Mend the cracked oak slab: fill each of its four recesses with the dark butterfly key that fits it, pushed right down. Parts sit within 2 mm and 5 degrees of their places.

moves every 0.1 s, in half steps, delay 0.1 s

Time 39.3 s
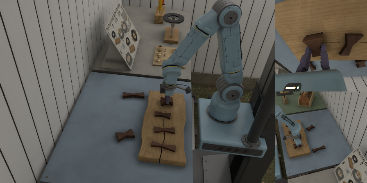C540 R542731507500600500503500400026e592616516

hold
hold
hold
R500502500
hold
R500500500
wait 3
R500502500
R502504500
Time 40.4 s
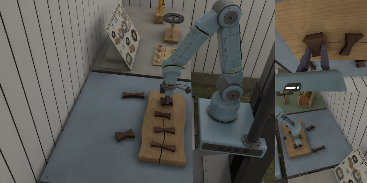C540 R542731507500600500503500400026e592616516

R502506500502500500500
R502508500
R500510500
R500510500
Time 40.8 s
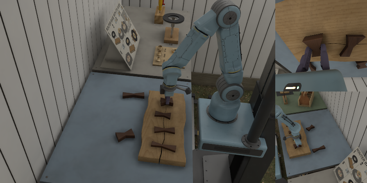C540 R543732507500600501503501400026e591616515

R500512500
R500514500
R500516500
R500518500
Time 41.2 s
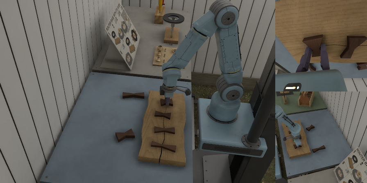C540 R542734507499600501503501400026e589617515

R500520500
R500500500
hold
hold
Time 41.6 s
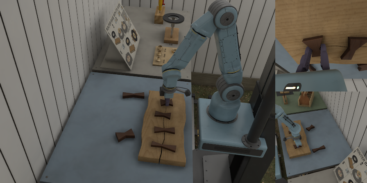C540 R542735507500600501503501400025e588617515

hold
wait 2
R502500500500500500521
hold
hold
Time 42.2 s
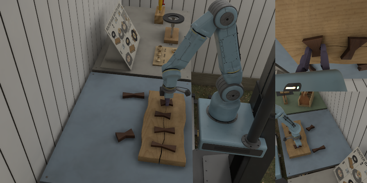C540 R542735507499600501503501400030e588617515

hold
hold
R500498500
R500496498
R500484498
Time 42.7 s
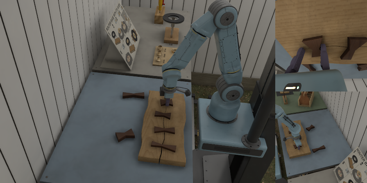C540 R542735506499600501503501400046e588617515

R502470498
R506454500
R510440501
R526430505
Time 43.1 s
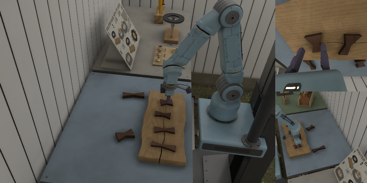C540 R543729506499600501503501400046e595615515

R542428508
R550436507
R548448507
R538462506
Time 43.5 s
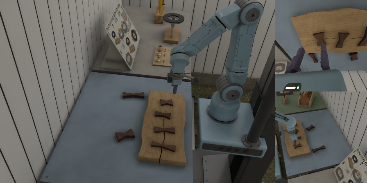C540 R550715507499600501503501400046e615612516

R526474505
R512486501
hold
R500500500
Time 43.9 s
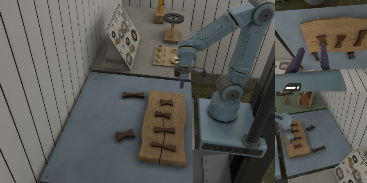C540 R557707508499600501503501400046e626612516

hold
hold
hold
hold
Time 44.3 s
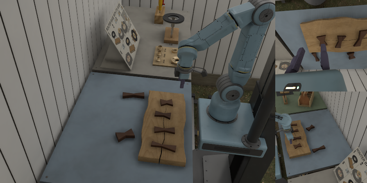C540 R557707508499600501503501400046e626612516

hold
hold
hold
hold
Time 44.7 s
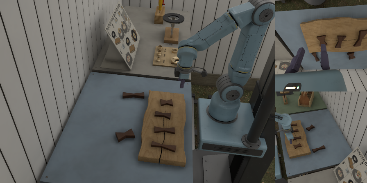C540 R557707508499600501503501400046e626612516

done
